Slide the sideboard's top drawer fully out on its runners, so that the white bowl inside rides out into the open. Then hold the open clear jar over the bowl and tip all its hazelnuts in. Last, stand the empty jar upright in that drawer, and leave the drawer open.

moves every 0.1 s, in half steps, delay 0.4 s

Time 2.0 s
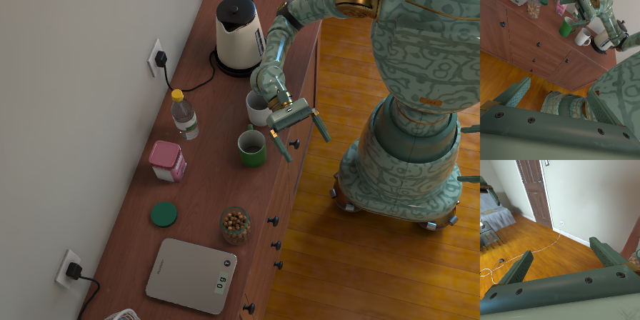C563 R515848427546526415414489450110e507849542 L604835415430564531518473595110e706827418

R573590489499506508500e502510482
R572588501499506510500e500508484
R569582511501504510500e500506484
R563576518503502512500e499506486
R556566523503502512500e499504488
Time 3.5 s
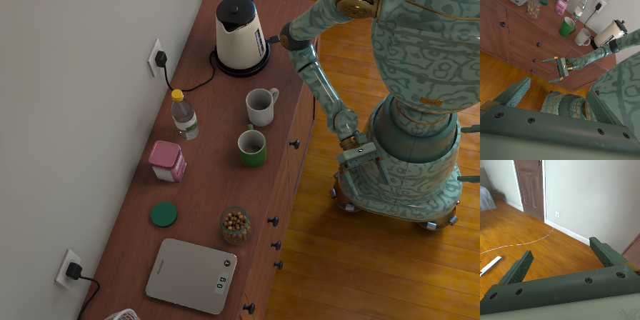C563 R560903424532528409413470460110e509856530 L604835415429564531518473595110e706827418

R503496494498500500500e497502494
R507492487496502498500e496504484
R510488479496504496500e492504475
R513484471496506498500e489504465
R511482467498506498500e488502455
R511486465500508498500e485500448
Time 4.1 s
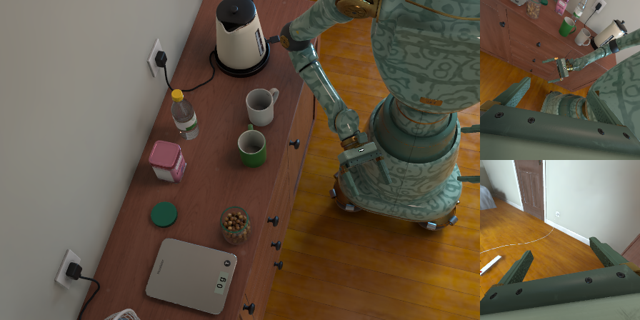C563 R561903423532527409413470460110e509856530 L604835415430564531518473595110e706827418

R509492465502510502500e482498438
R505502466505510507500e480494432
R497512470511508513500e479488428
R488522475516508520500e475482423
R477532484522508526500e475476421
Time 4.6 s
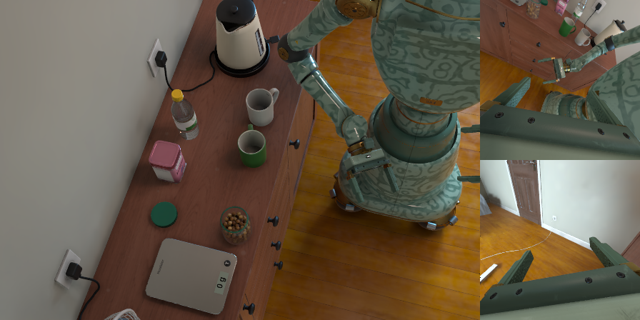C563 R563899416529524407411472465110e507857519 L604835415429564531518473595110e706827418

R463542492527508535500e475468423
R445546503532508543500e475462425
R427546511534506549500e475456427
R410542518535506554500e476450433
R395532522537506556500e478448440
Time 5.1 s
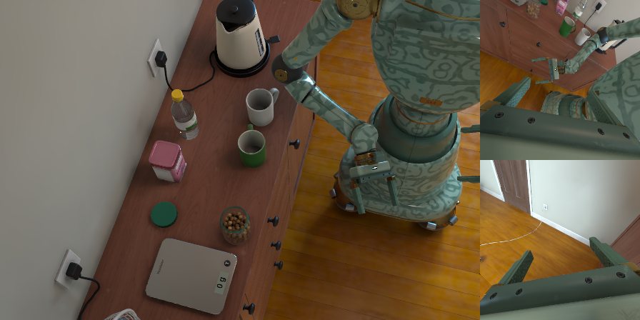C563 R562904408516538409413462469110e501853499 L604835415430564531518473595110e706827418

R387520527539506558500e479448446
R385506531537506558500e482448452
R387494531533504553500e486450460
R395486530532506547500e487454467
R407482527528506541500e491462473
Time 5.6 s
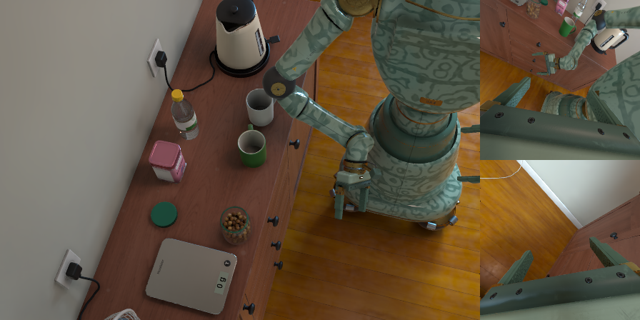C563 R541916411485564424437435457110e495841480 L604835415429564531518473595110e706827418

R424480523523504534500e494468479
R444482517518504526500e497476486
R467486511511504515500e499486492
R485494507505504507500e498496496
R496500504502502502500e500500498
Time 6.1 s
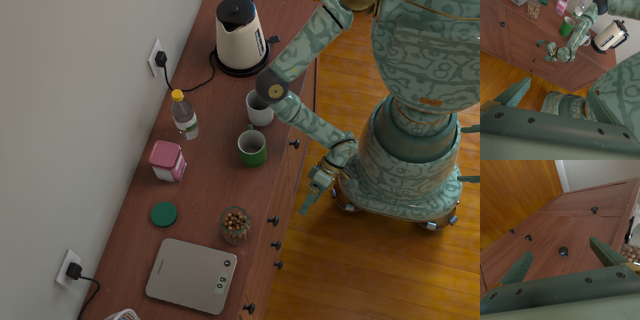C563 R513915418452567444468427440110e491827470 L604835415430564531518473595110e706827418

hold
hold
hold
hold
R502500500
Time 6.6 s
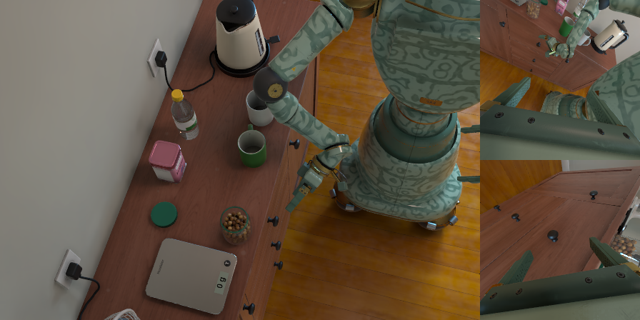C563 R501912421439564452480430432110e490824468 L604835415430564531518473595110e706827418

R502512500e495524516 L500510500e505502494
R500528502e487554531 L500528500e509510491
R498540504e485568535 L500540500e509522489
R500540500e487570535 L500540500e507528489
R500532500e491564535 L500532502e505524488
Re495544536 L502514502e505510492
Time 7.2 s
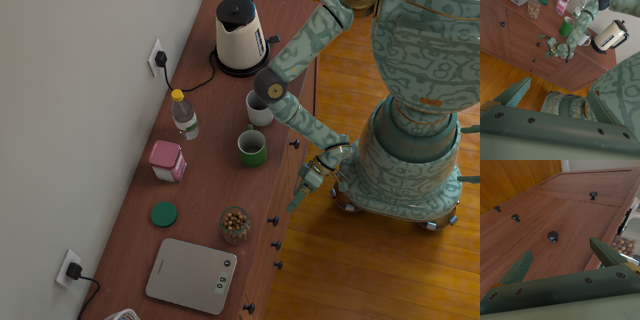C563 R502913421440564452479429432110e490826469 L604836415430564531518473595110e707827418

Le504498498
hold
hold
hold
R494504499500500500494
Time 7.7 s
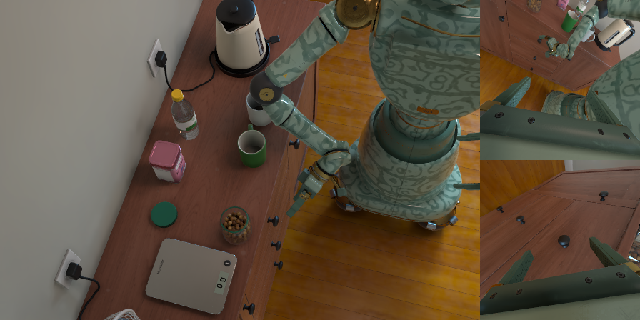C563 R502922421440564452479430432110e487843478 L604845414430564531517473595110e709832415

R486506497500500500476
R477510492
R467514489500500500479
R459516486
R457518486500500500489
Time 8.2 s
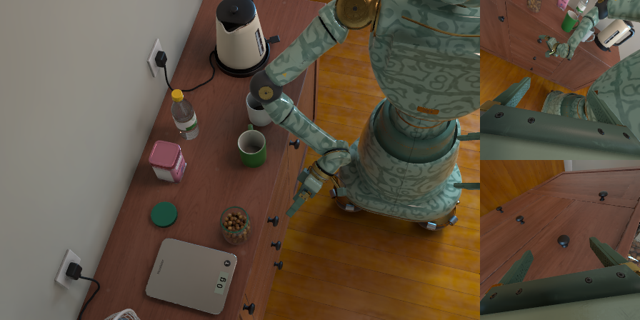C563 R501922421440564452479429432108e487843479 L604845415429564531518473595110e709832415

R463520484
R469520485500500500497
R477516488
R483512492
R490508495
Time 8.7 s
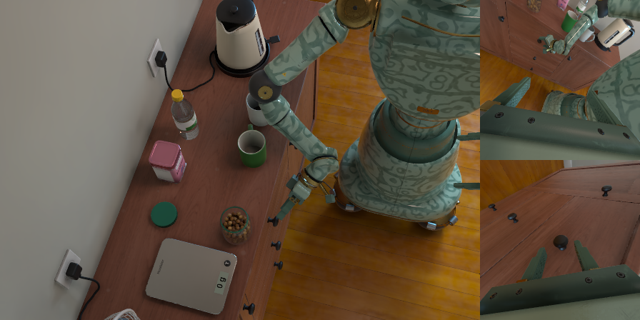C563 R492927417439563452479429432054e486841478 L604845415429564531518473595110e709832415

R494504497
R498502498
R500500500
hold
R500500502500500500460
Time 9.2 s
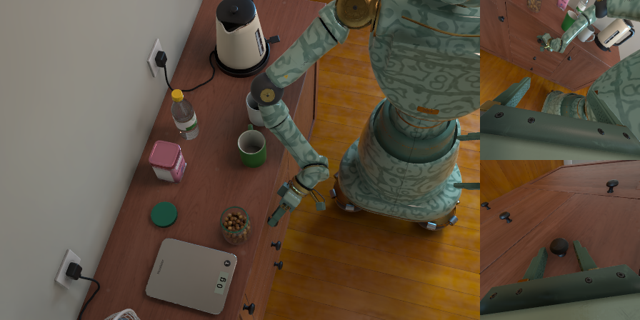C563 R486931414439563452479429433051e487842476 L604845415429564531518473595110e709832415

R500500500500500500460
R500500500500500500461
hold
hold
hold
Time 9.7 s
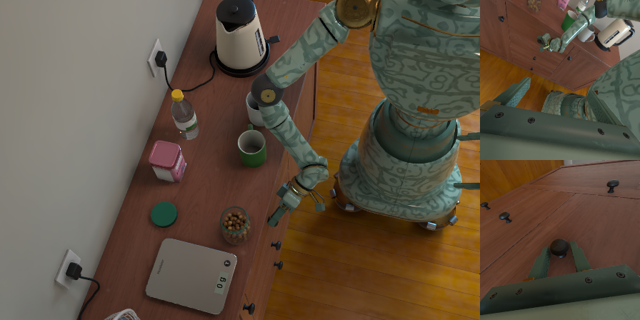C563 R486931413439563452479429433034e487842476 L604845415429564531518473595110e709832415

R506500499
R514500497
R527500492
R541500488
R558500483
R568500478
R577500475
R579502475 L500498502
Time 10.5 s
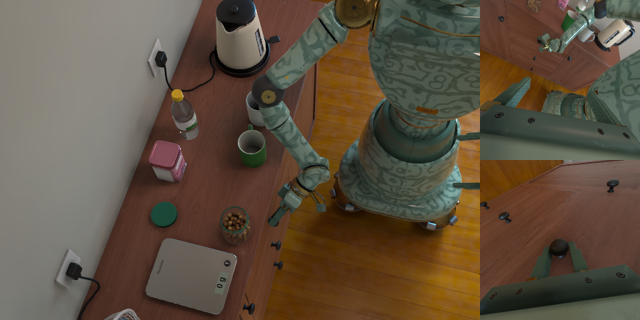C563 R487931413438563453479429433034e488843476 L603845415430564531518473595110e709832415

R579502473
R581502473 L502500500
R581502473
R581502473
R581502473
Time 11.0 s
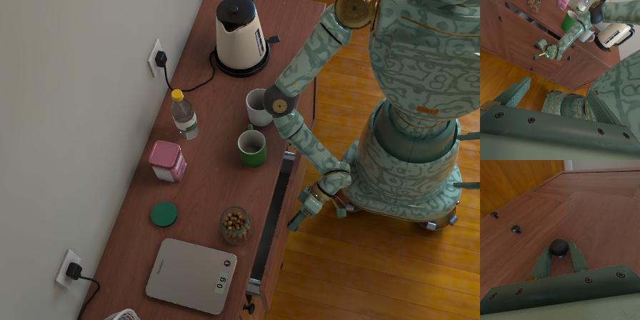C563 R502931408437563454479429432034e495848471 L603845415430564531517473595110e709832415

R581502473
R581502473
R579504473
R579504473
R579504473
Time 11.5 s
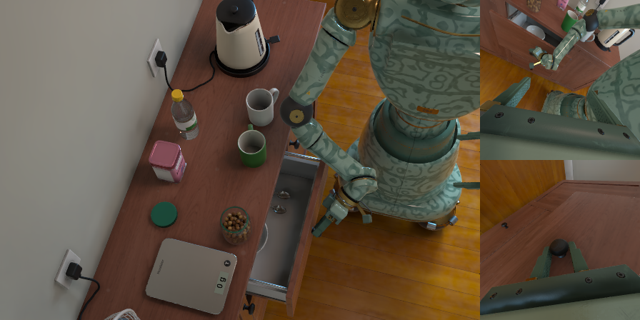C563 R518931403437563454479429432034e506854465 L604845415430564531517473595110e709832415

R579504473 L500500498
R577504475
R571504477
R564504478
R558504481
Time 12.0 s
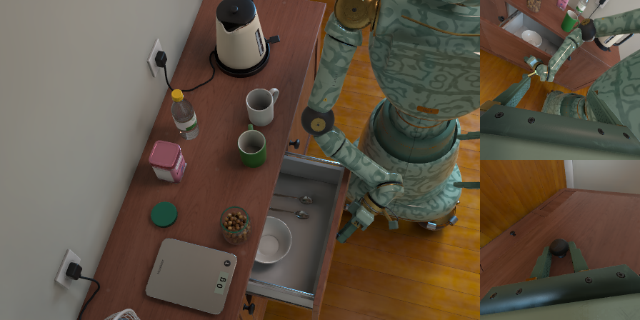C563 R538931397438563454479429432034e521858459 L604845415430564531517473595110e709832415

R552504483
R544504484
R539504488
R533504489
R529504489
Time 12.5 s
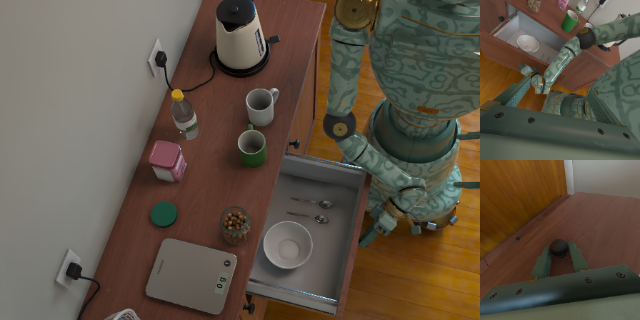C563 R553931393438563453479429432034e535860456 L604845415430564531517473595110e709832415

R525504490
R523504492
R523504492
R525504492
hold
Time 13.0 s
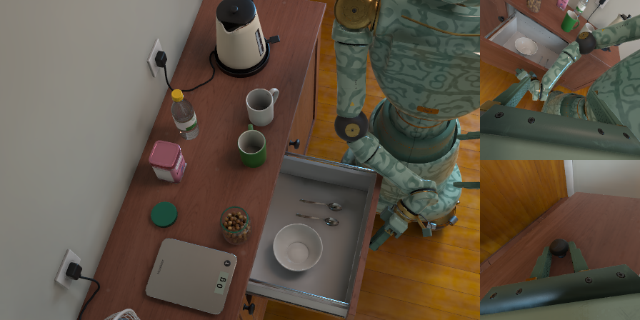C563 R559931391438563453479429432034e543860454 L604845415430564531518473595110e709832415

R525504490
hold
hold
R529504491
R531502491
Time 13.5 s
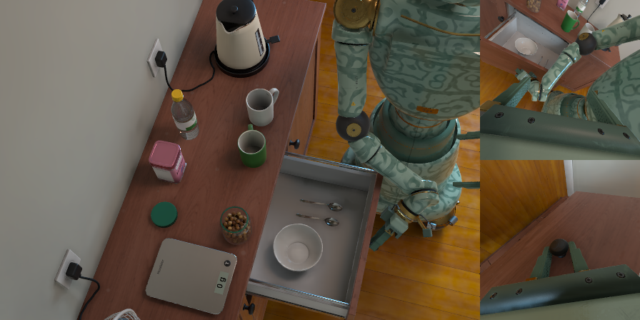C563 R559931391437562454479429432034e544860454 L603845415430564531518473595110e709832415

R533502491
R533502491499494494521
hold
hold
hold
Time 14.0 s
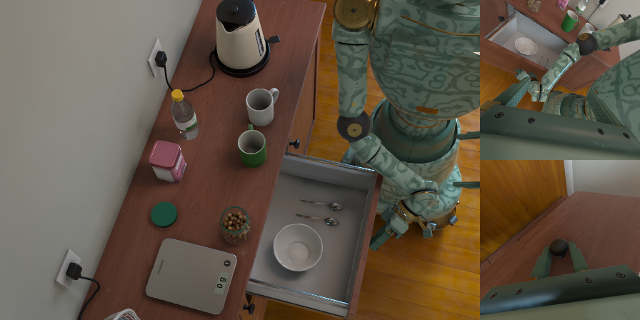C563 R559931391436562454479429432034e545860454 L603845415430564531517473595110e709832415

R494498503
R500494504
R508488505498502500504
R515474507494506499500
R521458512490510497505e496500500
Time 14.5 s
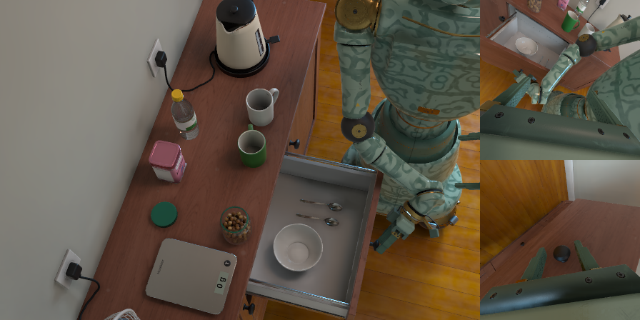C563 R564931390439563452479429432055e547859453 L604845415429564531517473595110e709832415

R523442512485514493500
R521430508479516490504
R514426505475516488500
R504428502471516485505
R492432499469518485500
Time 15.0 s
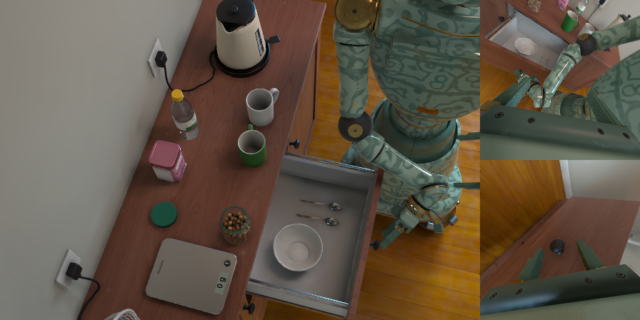C563 R567924392438562452474426438064e545860454 L604845415429564531518473595110e709832415

R482434494469518485504
R473438493471516485500
R463440490471516485505
R455444490471516485500
R449446489471518485505
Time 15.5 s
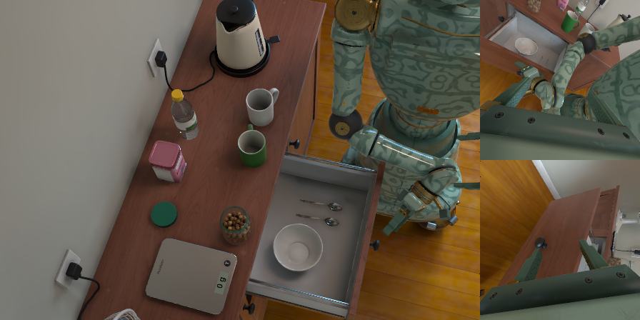C563 R568904393439559447454420462077e540862458 L604845415429564531518473595110e709832415

R443448489471518483500
R437450490471516483506
R427452491473516483500
R421454490476518482506
R414458494476520482500
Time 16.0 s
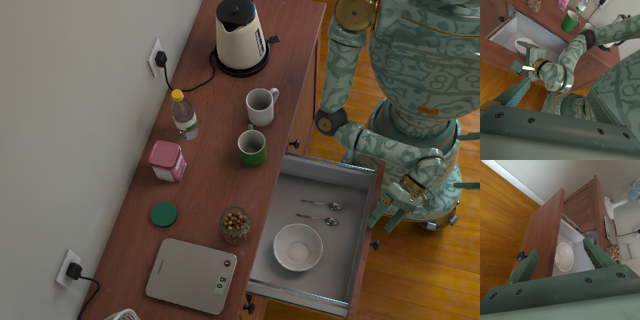C563 R557888390440554442437422492087e530863461 L604845415429564531518473595110e709832415

R408462499476520482506
R403466505476518480500e431474530
R401470511478520480504e430472536
R404476517480522480500
R407480523480522480500
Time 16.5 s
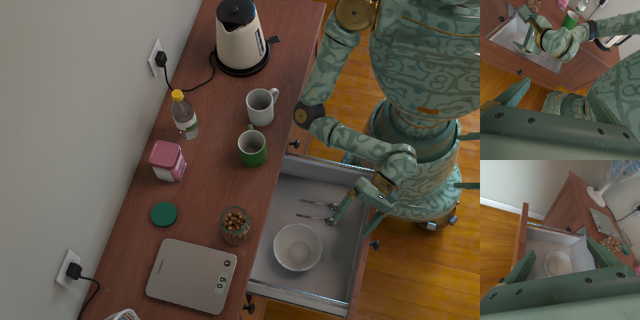C563 R535876387439552439425437521105e515860466 L604845415429564531518473595110e709832415

R413484528480522480500
R419490532482522478500
R421494533482524480500
R421496533482524480500
R421498533482524480500
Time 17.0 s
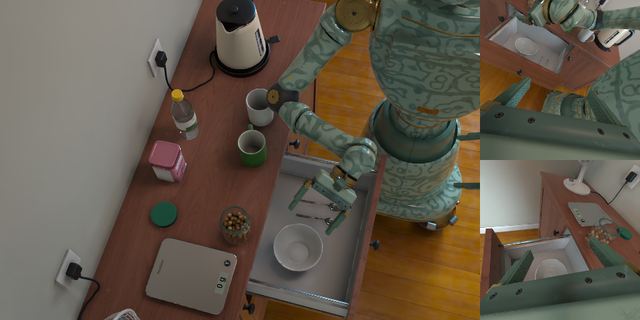C563 R509869390438552441421460547109e497854476 L604845415429564531518473595110e709832415

R421500531482524482500
R427502527483522484500
R438502522487520487500
R452500516491514489500
R471500511495508493500
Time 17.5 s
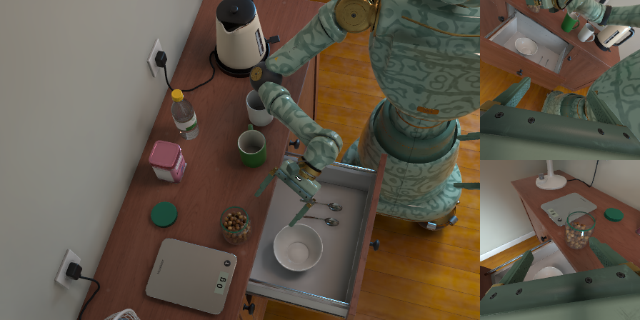C563 R486868398437556446429486569109e487848490 L604845415429564531518473595110e709832415

R487500507498504498500
hold
hold
hold
R496504496
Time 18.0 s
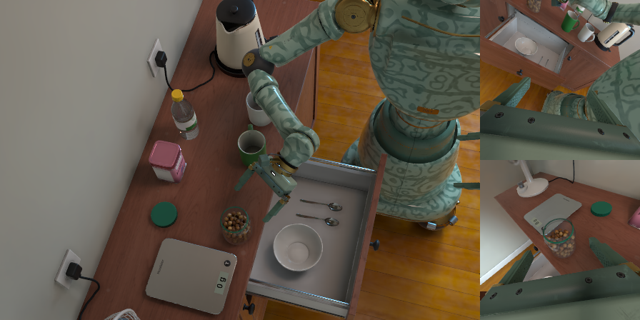C563 R473869403436558450438500579109e482843498 L604845415429564531518473595110e709832415

R489508491
R481516486
R476522482498500500500
R468526477
R464530473
R466528475
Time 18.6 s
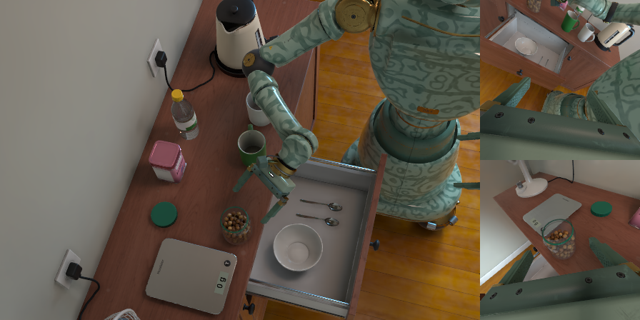C563 R472870401435558450438500579109e482843497 L604845415429564531518473595110e709832415

R470526479500500500500
R475520484
R483516488
R489510493
R492504495
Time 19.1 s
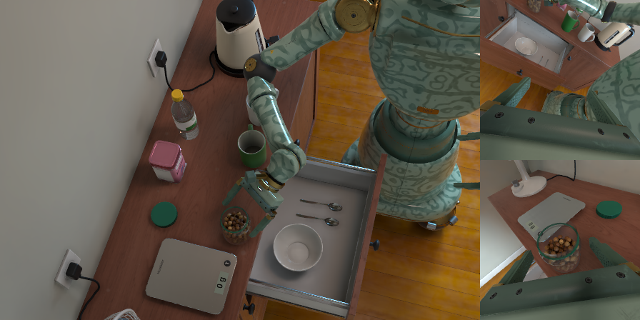C563 R463878394435557450439500579109e483844493 L604845415429564531517473595110e709832415

hold
hold
R500500500500500500497
hold
R502498502500500500497
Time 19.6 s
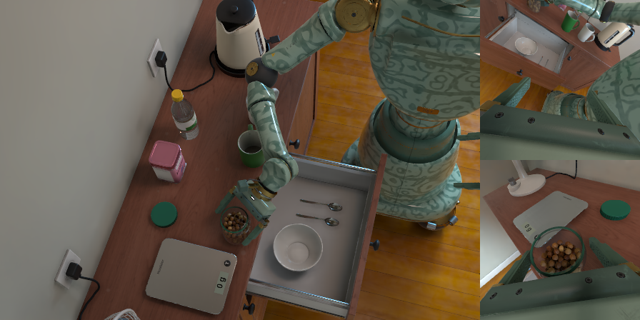C563 R459882391435557450439500579109e484844491 L604845415429564531518473595110e709832415

R502498502
R500500502500500500497
R500500500
R500498500500500500497
hold
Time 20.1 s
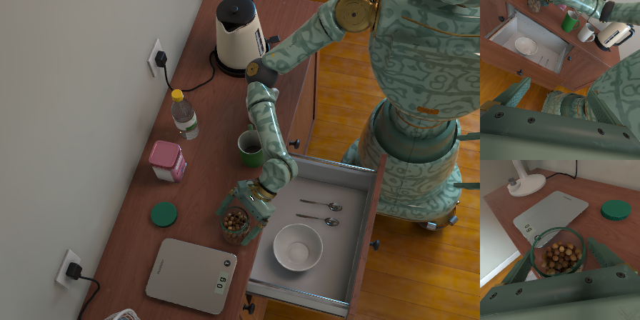C563 R459882391435557450438500579103e484844490 L604845415429564531518473595110e709832415

R500498502500500500497
hold
R500500500500500500497
hold
R502500500500500500497
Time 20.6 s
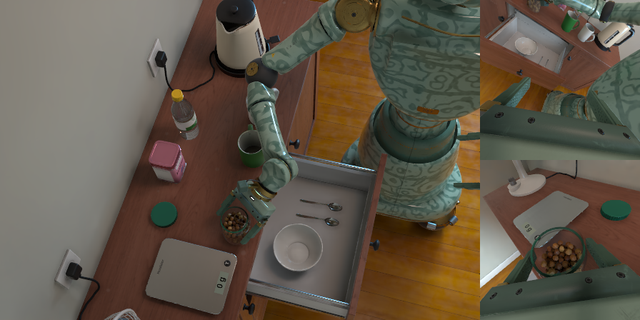C563 R459882391435557450438500579097e484844490 L604845415429564531518473595110e709832415

hold
R500498502500500500497
hold
R500498500500500500497
hold
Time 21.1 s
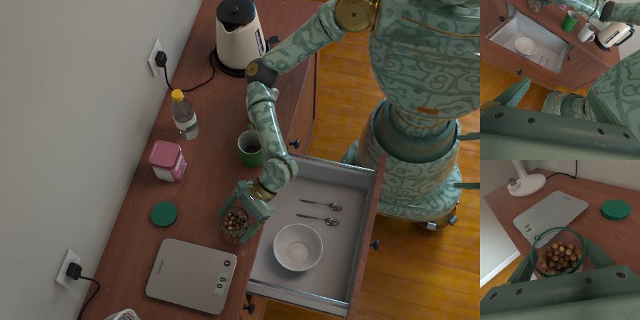C563 R459882391435557450439500579088e484844490 L604845415429564531518473595110e709832415

R500500500500500500497
hold
R500500502500500500497
hold
hold
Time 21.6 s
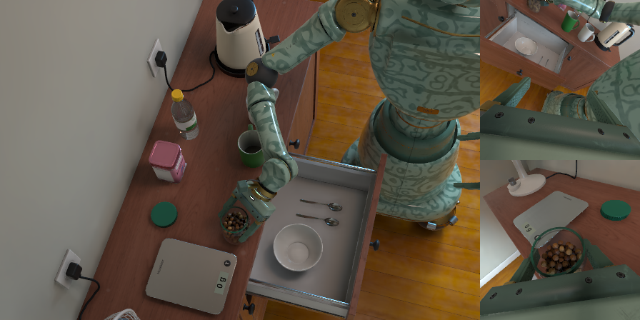C563 R459882391435557450439500579082e484844490 L604845415429564531518473595110e709832415

R500500500500500500497
hold
hold
hold
hold
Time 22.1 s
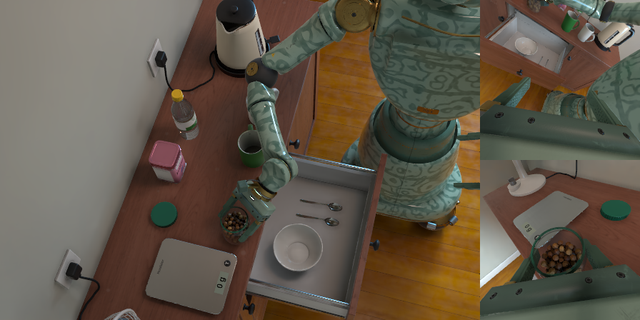C563 R459882391436557450438500579081e484844490 L604845415429564531518473595110e709832415

hold
hold
hold
hold
hold
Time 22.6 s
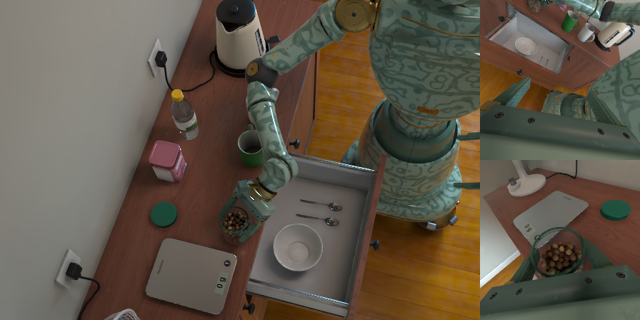C563 R459882391435557450438500579081e484844490 L604845415429564531518473595110e709832415

hold
hold
hold
hold
hold
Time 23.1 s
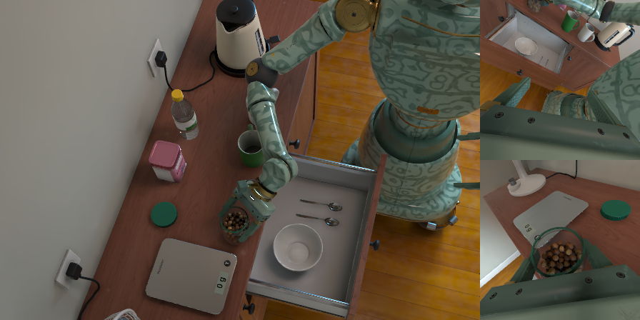C563 R459882391435557450438500579081e484844490 L604845415429564531518473595110e709832415

hold
hold
hold
hold
hold
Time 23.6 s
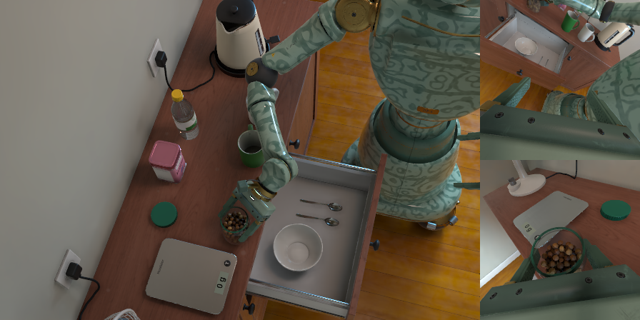C563 R459882391435557450438500579081e484844490 L604845415429564531518473595110e709832415

hold
hold
hold
hold
hold
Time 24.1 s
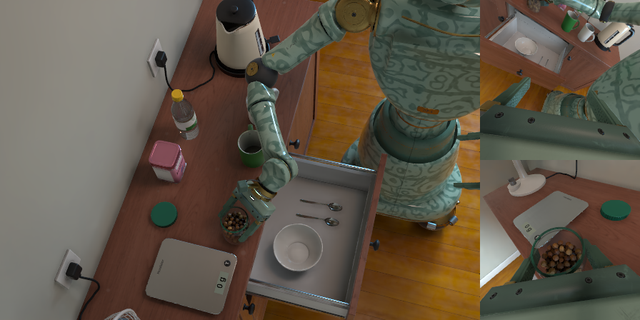C563 R459882391435557450438500579081e484844490 L604845415429564531518473595110e709832415

hold
hold
hold
hold
hold
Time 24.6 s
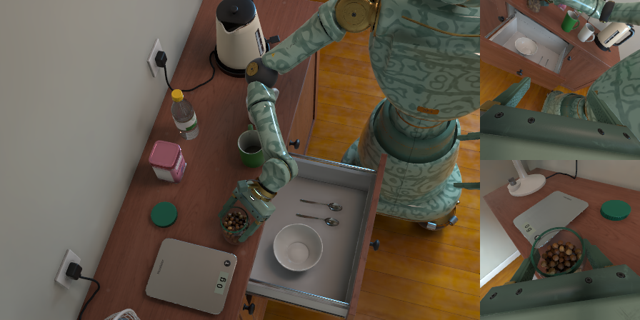C563 R459882391435557450438500579081e484844490 L604845415429564531518473595110e709832415

hold
hold
hold
hold
hold
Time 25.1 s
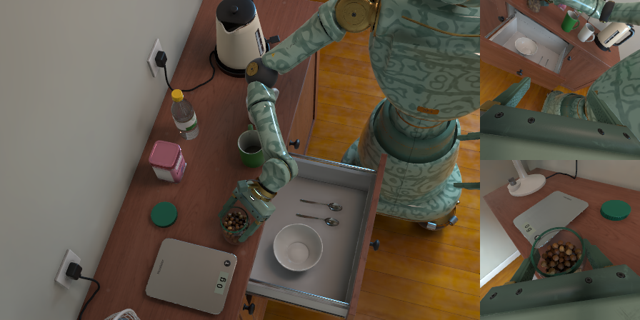C563 R459882391435557450438500579081e484844490 L604845415429564531518473595110e709832415

hold
hold
hold
hold
R502492500
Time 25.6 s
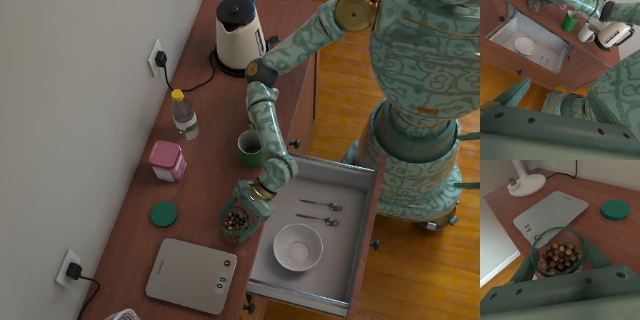C563 R459882391435557450438500579081e484844490 L604845415429564531518473595110e709832415

R506484499
R513472493498502500500
R525466488
R542466478494502497500
R558474465491502493500
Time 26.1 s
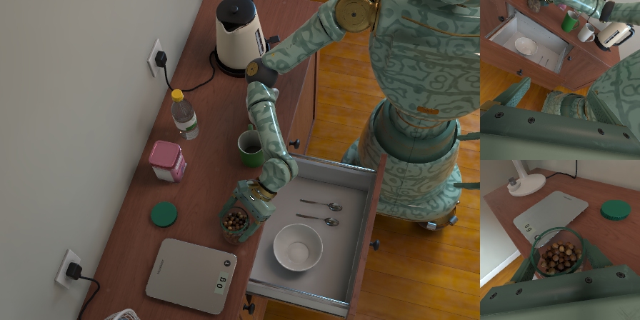C563 R459882391436558450438500579081e484844490 L604845415429564531518473595110e709832415

R571488454487502491500
R583502448483504488500
R589514446481504488500
R589522448479504488500
R589532456477504486500
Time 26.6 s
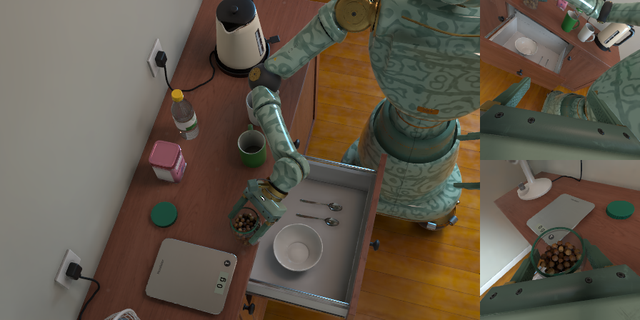C563 R468874386436557448440505580081e486846485 L604845415430564531518473595110e709832415

R586544466475504484500
R579556475471504483500
R572566485469502485500
R563574496469500483500
R554578505469496483500
